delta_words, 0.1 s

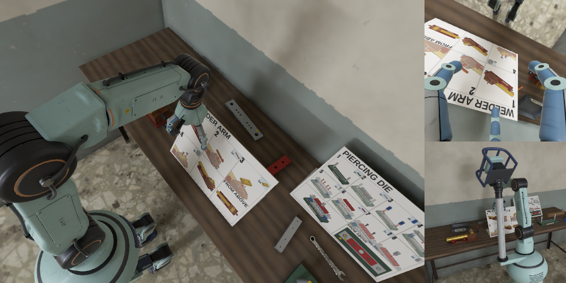R -29 642 392, 0 100 0, -54 0 84, 128, tips 0 -72 147, 63 36 147, -63 36 147. Base. Camera 930, 5 88 48, 100 -6 0

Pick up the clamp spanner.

R right 21 up 33 near 24 cw 10 close 14t500507499i491495499m509495499
